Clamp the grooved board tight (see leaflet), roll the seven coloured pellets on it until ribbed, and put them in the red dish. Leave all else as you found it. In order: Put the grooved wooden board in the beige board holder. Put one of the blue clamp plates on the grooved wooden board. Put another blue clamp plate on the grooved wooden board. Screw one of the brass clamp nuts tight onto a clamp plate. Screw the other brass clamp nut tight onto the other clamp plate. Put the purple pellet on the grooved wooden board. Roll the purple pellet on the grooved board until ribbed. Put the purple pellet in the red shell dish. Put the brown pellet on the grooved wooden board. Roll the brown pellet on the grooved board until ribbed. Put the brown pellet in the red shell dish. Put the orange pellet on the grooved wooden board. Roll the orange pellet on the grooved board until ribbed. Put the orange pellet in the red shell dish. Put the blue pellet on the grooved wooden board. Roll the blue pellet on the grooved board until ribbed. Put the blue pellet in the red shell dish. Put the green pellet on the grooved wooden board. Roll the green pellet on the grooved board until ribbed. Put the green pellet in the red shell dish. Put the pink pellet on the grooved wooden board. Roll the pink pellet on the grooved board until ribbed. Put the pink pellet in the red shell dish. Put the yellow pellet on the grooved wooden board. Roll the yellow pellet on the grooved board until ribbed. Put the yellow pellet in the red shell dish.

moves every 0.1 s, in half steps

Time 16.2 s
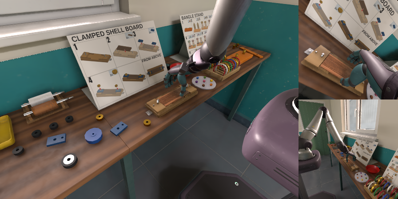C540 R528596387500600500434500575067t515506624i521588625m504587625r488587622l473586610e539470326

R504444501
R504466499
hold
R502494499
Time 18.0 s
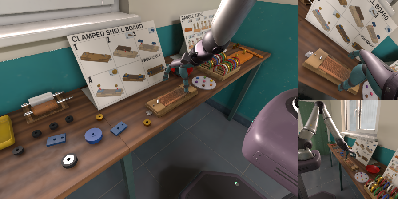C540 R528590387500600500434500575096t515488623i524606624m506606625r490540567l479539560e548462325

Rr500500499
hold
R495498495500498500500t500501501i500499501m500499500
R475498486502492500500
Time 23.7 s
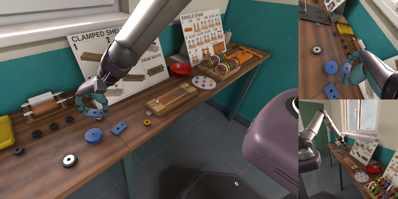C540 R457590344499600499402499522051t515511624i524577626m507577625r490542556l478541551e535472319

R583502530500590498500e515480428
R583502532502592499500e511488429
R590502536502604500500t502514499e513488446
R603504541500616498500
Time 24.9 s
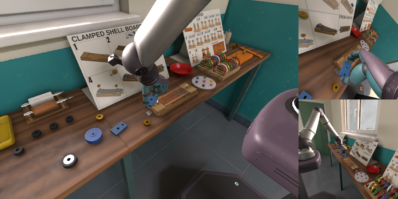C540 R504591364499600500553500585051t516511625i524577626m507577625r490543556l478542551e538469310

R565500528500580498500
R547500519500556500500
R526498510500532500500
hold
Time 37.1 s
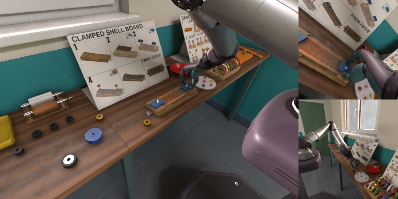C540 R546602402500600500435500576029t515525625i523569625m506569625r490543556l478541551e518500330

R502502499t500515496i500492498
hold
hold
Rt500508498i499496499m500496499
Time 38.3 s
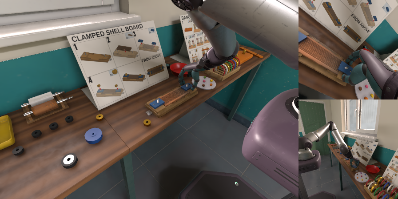C540 R546602402500600500435500576044t515517624i524578625m506575625r490541560l478540555e518500330

R502464499r500499505l501499503
R491442488500486502500t500502500i500499500m500499500l500500503e514454475
R471432466500462502500t500509499i500496500m500497499r500500501l500501501
R443444437500430500500t500502500m500501500r500500501l500500502
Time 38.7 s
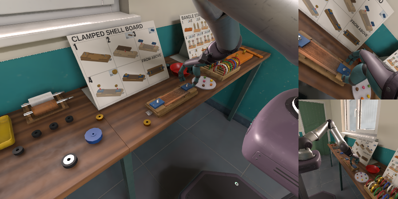C540 R545595400500600500430500571043t515518624i524578625m506574625r490540565l478539559e520494327

R420466411500402500500t500504500i500498500m500499500l501500501e508470459
R406484395500384500500t500497501m500502501e501486459
R399494388500374500500e495498460
R398498385500372502500e494500455
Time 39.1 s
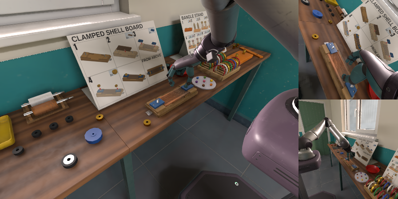C540 R530591384501600501402500520042t515519624i524576625m506575625r490540566l479539560e521490320

R396500383498372501500m500501500e493504451
R398502383498372501500e492510449
R400506386498374500500e490516446
R406516393498378500500t500499500e485526449
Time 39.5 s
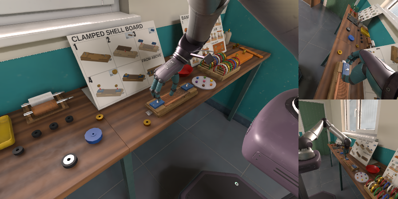C540 R514591365500600501414501450043t515518625i524576625m506576626r490540566l479539560e520491311

R414530404498386500500e482538457
R430542422498404501500e479546468
R450550441498426501500
R469544464498452501500
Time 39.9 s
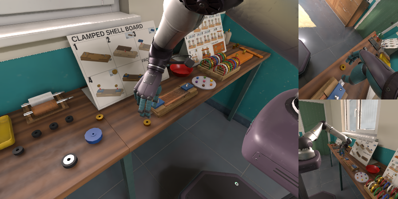C540 R501597351500600500456500410044t515517625i524576625m506576626r490540566l479539560e517498304

R486528480
R496510493500490502500
hold
hold
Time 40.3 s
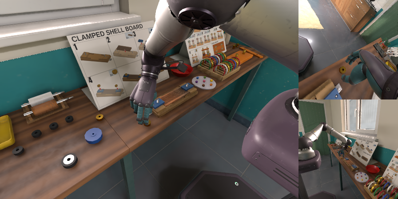C540 R499600349500600500466500406044t515517625i524576625m506576626r490540566l479539560e516501304

hold
R502514499
R502530499500502500500
R502542499
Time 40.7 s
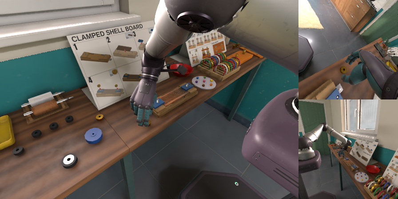C540 R499603349500600500466500406044t515517625i524576625m506576626r490540566l479539560e515502304

R502542500t500507500i500495500m500494500
R502530500t500513500i500488500m500488500
Rm500488500
Rt500502499i500498500m500499499
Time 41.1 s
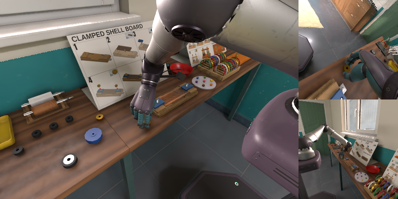C540 R499608349500600500466500406023t515528625i524566625m506565626r490540566l479539560e514505306

Rt501505499i499499500m500497499r500500499l500500499
Rt501509497i499497499m500496498r500500497l500500497
R502496499t501512497i499495498m500494498l501500497
R502476499i500495499r500500497
R504454501500496500500m500495499r500500497l501501497
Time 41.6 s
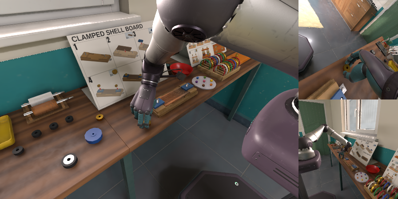C540 R499607349500600500466500406020t515530624i523567625m507565625r490540563l479539557e514505306

R508426510500476500500e512468491
R513414522500450500500i499494499r500500497e511472498
R519422533500422500500r500500497l500500498e504488509
R525442543500402500500e500498518
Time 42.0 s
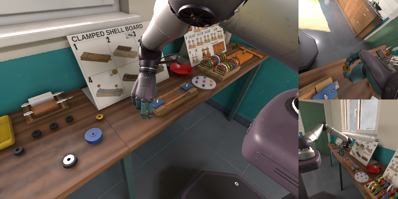C540 R500595351500600500487500401020t515530624i524566625m507565625r490540560l479540554e516500305

R528466548500392498500e501494529
R529480550500386498500m499495498r500501498l500501498
R527490550500386500500
R528496548500386500500
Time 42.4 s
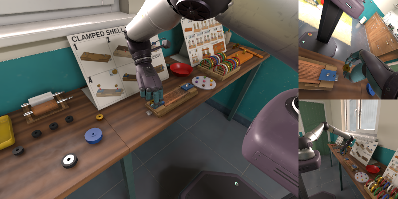C540 R504591359500600500548501412020t515530624i524566625m506564625r490541557l479540552e516500309

R526500545500392498500r499501499l500501499
R523500540500400498500e493522461
R521500534500418498500e495518462
R517500525500436500500r500502499e496516464
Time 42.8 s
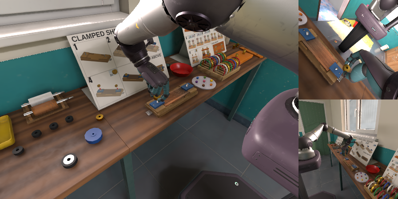C540 R508591366500600500588500453020t515530624i524566625m506564625r490542556l478541551e515502304

R511500515500462500500e501504480
hold
hold
hold
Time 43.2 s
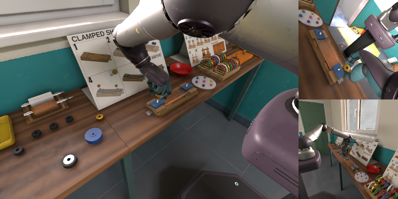C540 R509591368500600500595500468020t515530624i524566625m506564625r490543556l478541551e515503302

R504506507502498499500
R505512514
R506518518
R505518514
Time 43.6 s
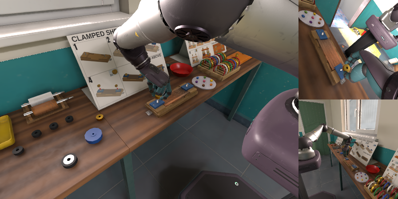C540 R509593370501600500595499469020t515530624i524566625m506564625r490543556l478541551e515504303

R504516509
R503514503
R502512500
R502510500
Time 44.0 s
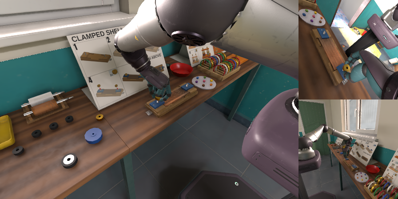C540 R509596371501600501595500469020t515530624i524566625m506564625r490543556l478541551e514506304

R502508500
R502506500
R502504499500500502500
hold
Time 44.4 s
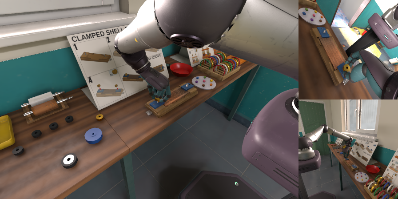C540 R509597371500600500595500469020t515530624i524566625m506564625r490543556l478541551e514507304

hold
hold
R504502501t500512497i499493498m500495498l500500501
R504506501t501521493i498488496m500490496r500500501
R504510501t502526491i498486495m500488495
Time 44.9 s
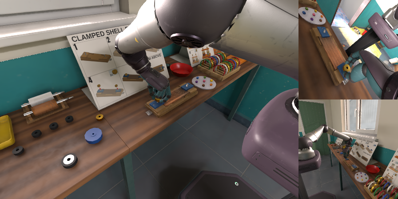C540 R509597371500600500595500469019t514531624i524566625m506564625r490543556l478542551e514507304

R502510500500508500500
R502506500500548500500i498486496m500487495r500500499
R504504501500594500500t504522492i498488496m500490496l500500499
R504502501500632502500t505523492m499489496
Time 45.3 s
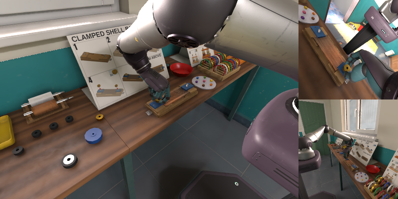C540 R509598371500600501587500450018t513531624i524564625m507563624r490543556l478542551e513508309

R504502501500646502500
R504502501500652502500t506522492i498489497m499490496
R504502501498652501500
R504502501498652501500e516472539
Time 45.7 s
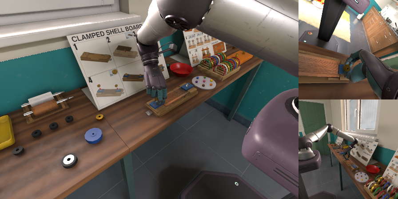C540 R509598371500600501521501402018t514531624i523565625m506563624r490543556l478542550e515505322

R504502501498652501500t505521493i499489497m500491497
R504502501500652502500
R504502499500652502500
R504502499500652502500e516452461
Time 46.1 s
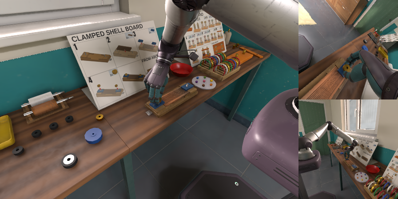C540 R510599372500600500440501420018t514531624i524565625m506563625r490543556l478542550e518498323

R504502499500654502500
R504502499500654500500t504520494i498490497m500492497
R505502497500654500500e520456400
R503502497500652500500t504519494m500493497
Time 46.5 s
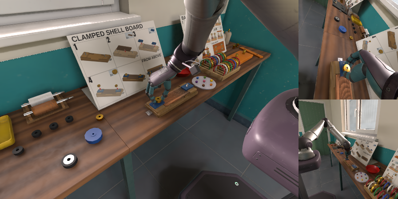C540 R510599372500600500400500493018t515530624i524564625m506562624r490543556l478542550e521490313

R503502497502652500500i498491497e530466372
R503502497502652500500m500494498
R503502497502652500500
R503502497502650500500
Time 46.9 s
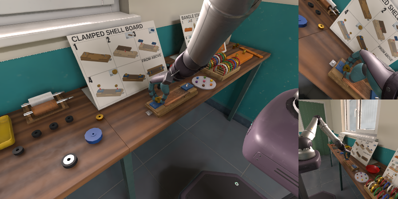C540 R510599371500600500430500571018t514530624i523564625m506562624r490543556l478542550e527483295

R502502499502648500500t504521493m500493497
R500502498502648500500
R500502498502650500500e499490537
R500502498500652500500
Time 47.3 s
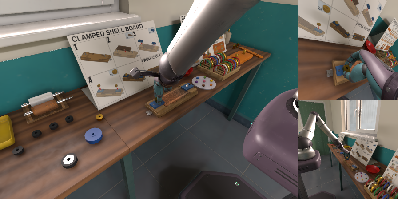C540 R510599371500600501506499600018t514529624i523564625m506562624r490543556l478542550e532476295

R500502498500652500500t505523492i499491497
R500502498498652500500
R498502500498652500500
R500502500498652500500m500492497
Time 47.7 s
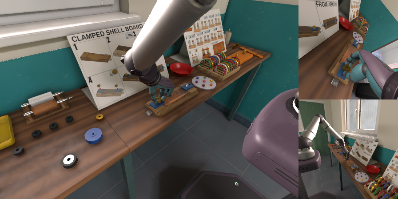C540 R510599371500600501579500561018t514530624i523564625m506562624r490543556l478542550e526482303

R500502502498652500500t505523492i499490497
R500502502498652501500
R501500502498652501500
R501500502500652502500
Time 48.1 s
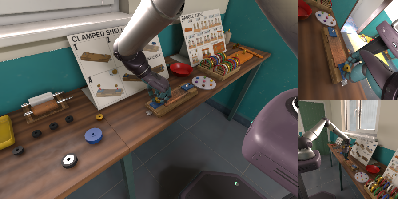C540 R509599371500600501600500490018t514530624i524564625m507563625r490543556l478542550e520491317

R503500503498646501500
R503500503498610500500
R503500503
hold
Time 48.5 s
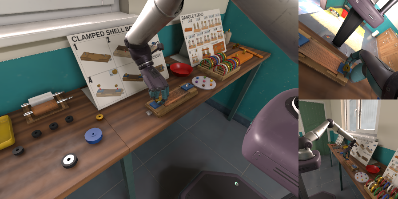C540 R509599371501600500564500423018t514530624i524564625m507563625r490543556l478542550e521493329

Rt506522493
R504500501500502502500
hold
R504502501t503512496i499494498m500495498
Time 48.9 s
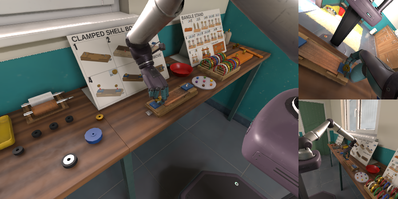C540 R509599371500600500562500422018t514530624i524565625m507563625r490543556l478542550e521493330

Rt500501500i500499500m500499500
Rt500498500i500502500m500502500
Rt500496500i500504500m500504500
Rt500492500i500508500m500509500r500499502l500499501
Rt501492500m500510500r500498504l500499503
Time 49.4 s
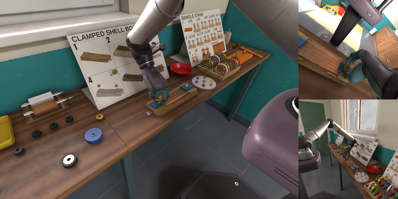C540 R509599371500600500562500422027t514526624i524569625m507567625r490543556l478541551e521493330

Rt501495500i500504500m500506500r500499503l501498506
Rr500499506l501500504
R502498500500478500500m500499500r500499505l501500502
R502498499502434500500r500500504l501500502
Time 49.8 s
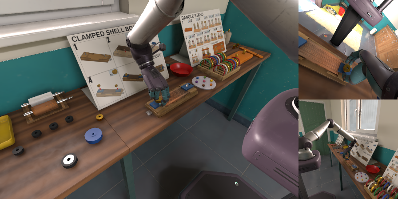C540 R510599371500600500563500423037t515521624i524573625m507573625r490541562l478540556e521493330

R502498499502390500500r500500502l500500502
R503496497500362500500r500500502
R502496499500352498500l500500502
R502496499500348498500
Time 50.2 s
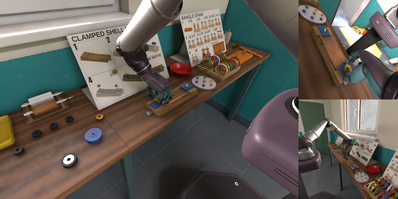C540 R510599371499600500598501479037t515521624i524573625m507573625r490541565l478540558e521491318

R502498499502348499500r500500501
R502498499502348499500
R502498499502348499500l501499501
R500498498500348498500
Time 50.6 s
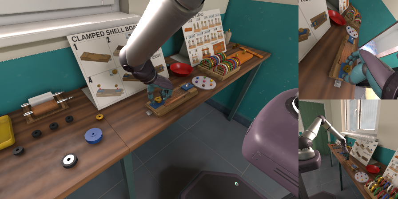C540 R510599371499600500586500552037t515521624i524573625m507573625r490541566l478540559e526483304

R502498499500348498500
R502498499502348499500
R503498497502350500500
R503498495500352500500
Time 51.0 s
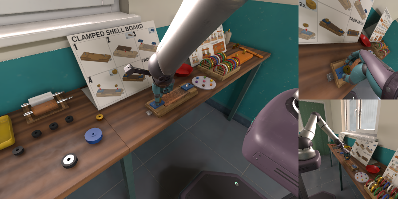C540 R509599372500600501506499600037t515521624i524573625m507573625r490541566l479539560e532477295

R504500493498352500500e475544465
R505500495498352500500e454562493
R505500495500350500500
R505498497500350502500
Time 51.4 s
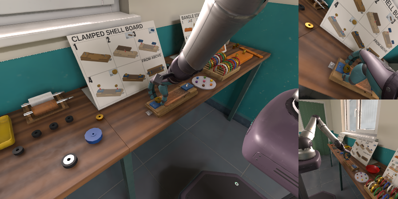C540 R509599371501600500430501571037t515521624i524573625m507573625r490541566l479539560e527484293

R506498499500350502500e455548613
R506496501498348501500
R506498499498348501500e471548614
R506496501498348501500
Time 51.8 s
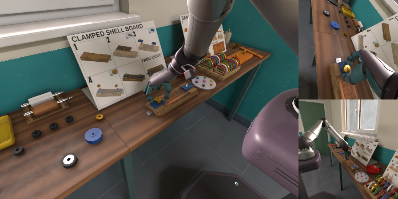C540 R509599371501600502400501493037t515521624i524573625m507573625r490541566l479539560e520491311

R506498501498350501500e478556583
R506498501496350499500
R506498501496348499500
R504500501499348498500
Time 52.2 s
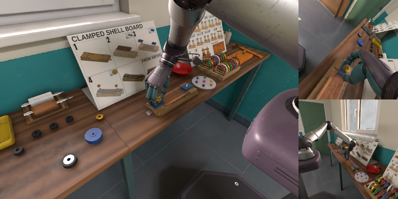C540 R510599371500600501440501420037t515521624i524573625m507573625r490541566l479539560e517500322

R504498501498348500500e482552506
R502498500499350498500
R502498500499350498500
R500500500500350498500
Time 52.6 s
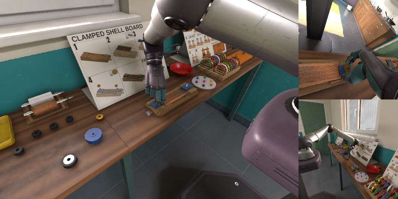C540 R510599371500600501521501402037t515521624i524573625m507573625r490541566l479539560e514507321

R500500500500350500500
R500498500500350498500
R500498500500366498500t500509500i499492500m500491500e497508409
R500496500500410498500t500511500i499489500m500489500
